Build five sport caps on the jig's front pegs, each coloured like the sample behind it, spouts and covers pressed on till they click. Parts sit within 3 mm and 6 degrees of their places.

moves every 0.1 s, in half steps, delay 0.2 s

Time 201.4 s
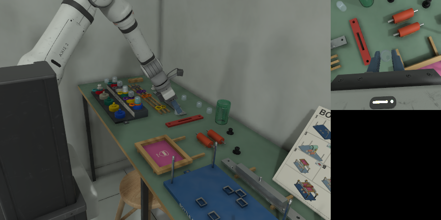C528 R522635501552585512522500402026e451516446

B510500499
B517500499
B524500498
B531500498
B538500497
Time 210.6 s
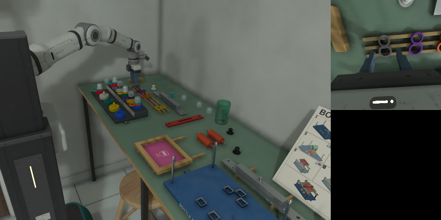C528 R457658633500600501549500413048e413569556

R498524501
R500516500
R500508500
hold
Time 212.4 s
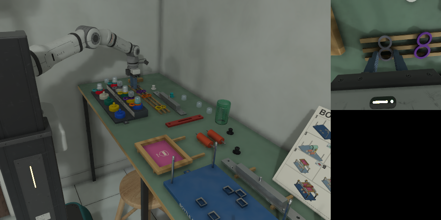C528 R456664633500600500549500413035e413572557

R495422491500444500500
R487418482500424500500
R478422471500412500500
R470434465499408498500
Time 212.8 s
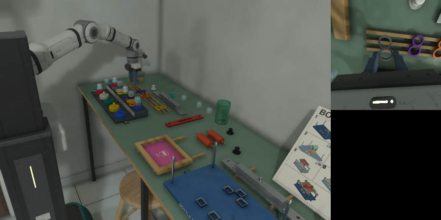C528 R455651631500600500576500435035e411562554

R466448458499408498500
R463460453497408500500
R463472450498408501500
R461478449498408501500
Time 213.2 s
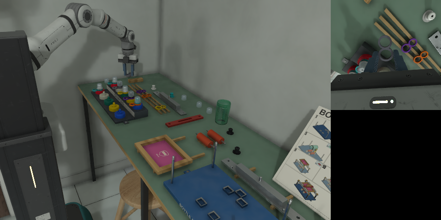C528 R448639623500600500600500494035e406544548

R460486447498408501500
R459490449497406500500
R459496449499406498500
R459500449500408500500
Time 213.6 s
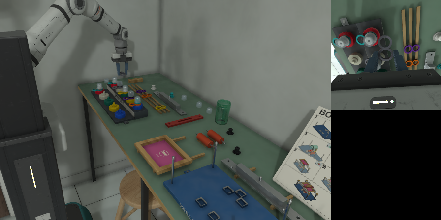C528 R440636613500600500583500556035e402531542

R457506447498408501500
R456510445498408501500
R456516445500406500500
R456522443500408500500
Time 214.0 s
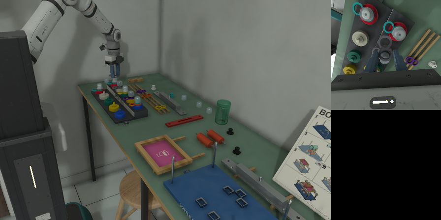C528 R431637603500600500532500595035e397523536

R456532443498410501500
R457542447497414500500
R468546459500430500500
R481542474500448500500
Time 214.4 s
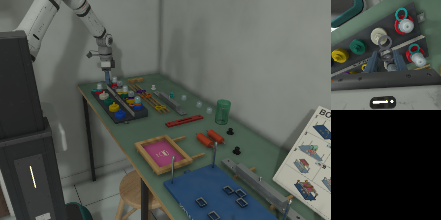C528 R422644591500600500470500595035e394518533

R492528488500472500500
hold
hold
hold
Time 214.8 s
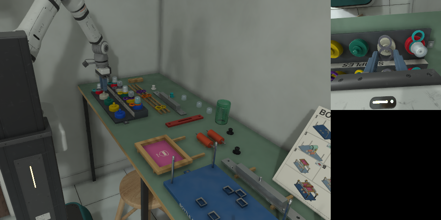C528 R420650588500600500448500585035e394520534

R500512500
R498524501
R498530501
R500526503
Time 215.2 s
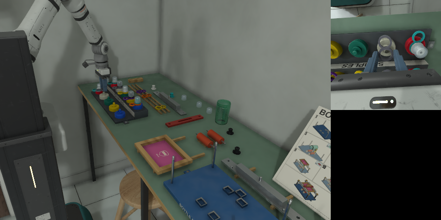C528 R420652588500600500448500586035e394521535

R500520500
R500518500
R500512500
R500508500
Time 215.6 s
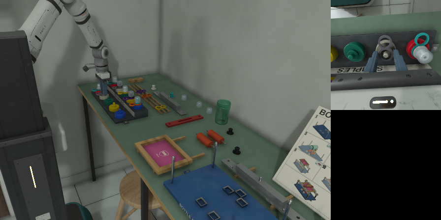C528 R420657588500600500448500586035e395524538

hold
hold
hold
R500500500500500500510
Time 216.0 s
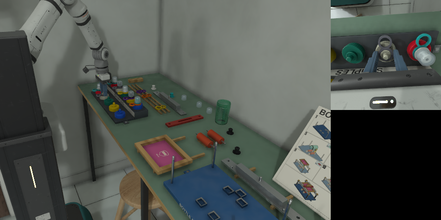C528 R420658588500600500448500586035e395524538

R500500500500500500508
hold
hold
R500484500
R503458500
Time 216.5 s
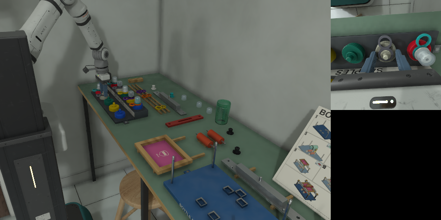C528 R420658588500600500448500586043e395524538

R511428507500502500505
R527406516
R553408531
R582432546
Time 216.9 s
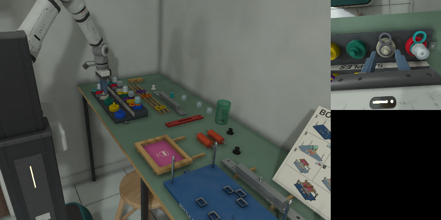C528 R421648589500600500449500586043e394518532

R600468559
R610502564
R609526562500502500500
R604542561
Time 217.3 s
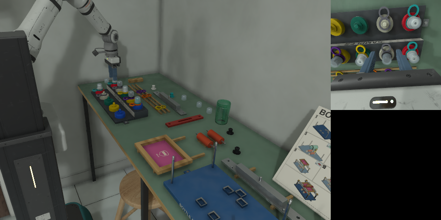C528 R438636599500600500449500586048e401524535

R598558559
R590570552
R571574540
R545566525
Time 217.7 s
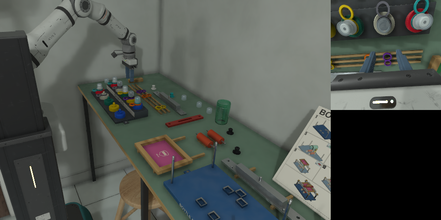C528 R459645610499600500450500586048e414544544

R520546514502502499500
R506522508
hold
hold
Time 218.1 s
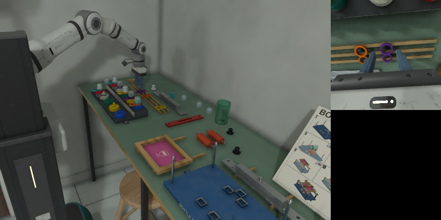C528 R467657615500600500450500587048e418556547

R499500498
R500506500
R500516500
R500526500
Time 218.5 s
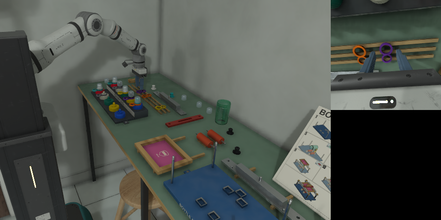C528 R467657615500600500450500587048e418556547

R500528500
R500524500
R500516500
R500508500
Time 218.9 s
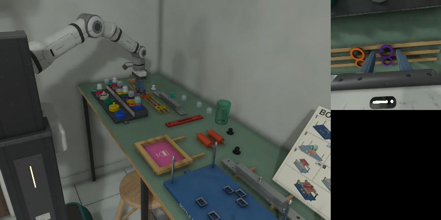C528 R467662615500600500450500587048e419559548

hold
R500500500500500500483
hold
hold
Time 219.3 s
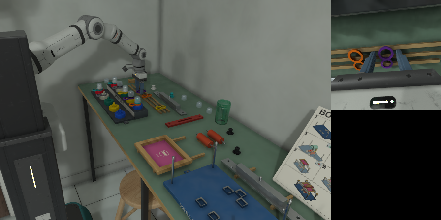C528 R467663615500600500450500587048e419560549

hold
hold
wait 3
R500472497500512500500
R498444494500528500500
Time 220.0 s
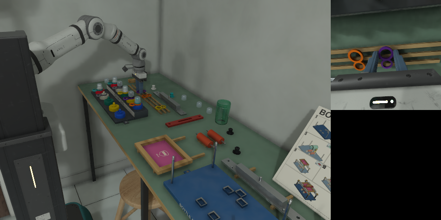C528 R467663615500600500450500587035e419560549

R492420478500554500500
R483418459500574500500
R476424444500588500500
R472438437500592500500
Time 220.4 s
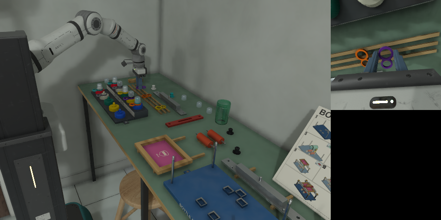C528 R466652612500600500475500597035e417548544

R473454434498592501500
R471464432498592501500
R471470432500592500500
R471474432500592500500
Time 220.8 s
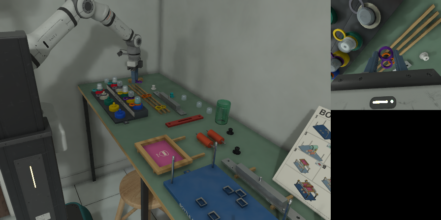C528 R461640600500600500538500593035e412531535

R471480432500592500500
R471484432498592501500
R470488431500592500500
R470492431501592502500
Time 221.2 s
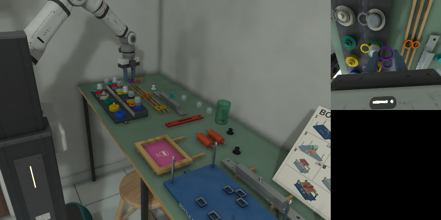C528 R455636586501600500586499551035e407520526

R470498428501592502500
R469502427498592501500
R468510425500592500500
R468520425500592500500
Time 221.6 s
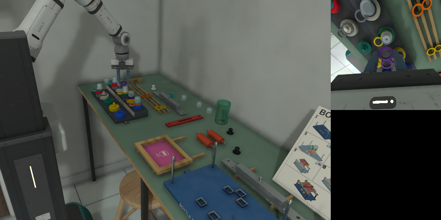C528 R448635572500600501599500489035e403512518

R469538427500592500500
R473554434500586500500
R479560454500568500500
R488554476501548502500
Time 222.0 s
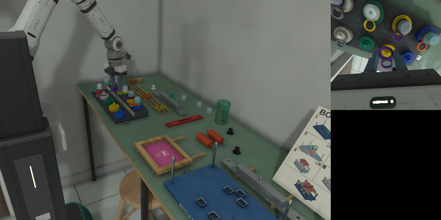C528 R442640557500600500573500431035e402509513

R496534493498526501500
R499512498500510500500
R500500500
hold
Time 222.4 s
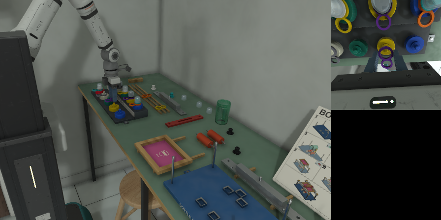C528 R440650552500600500549500413035e405512516

hold
hold
R500512500
R501524502
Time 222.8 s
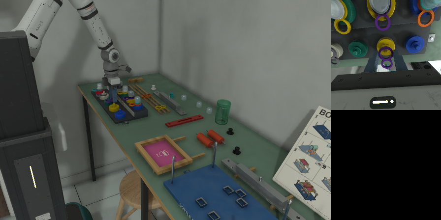C528 R440649552500600500549500413035e405512515

R501530502
R500526500
R499522498
R500518500
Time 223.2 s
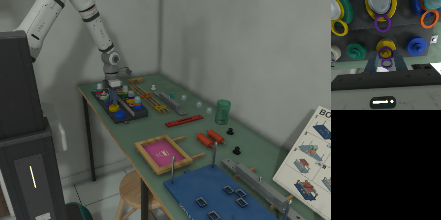C528 R440654553500600500549500413035e408515518

R500512500
R500508500
hold
hold
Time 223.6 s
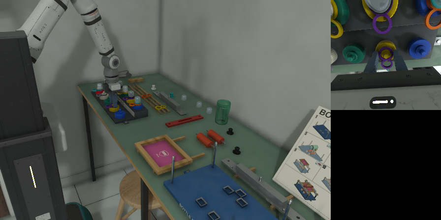C528 R440657552500600500549500413035e409517520

hold
R500498500500500500510
R500498500500500500508
hold
hold
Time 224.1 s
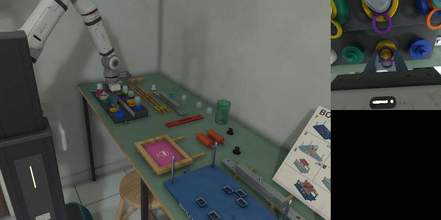C528 R440658552500600500549500413035e409517520

hold
hold
R503486503
R506462508
R524434519500500500505
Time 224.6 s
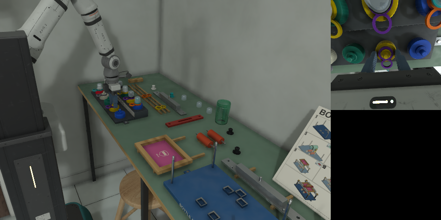C528 R440657553500600500549500413043e409516519

R546416532
R572414538
R595428534
R613456524
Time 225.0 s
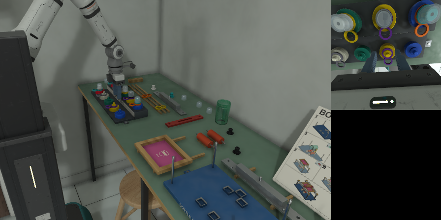C528 R449641558500600500549500413048e406512514

R624488513
R625520504
R622546498
R614566498
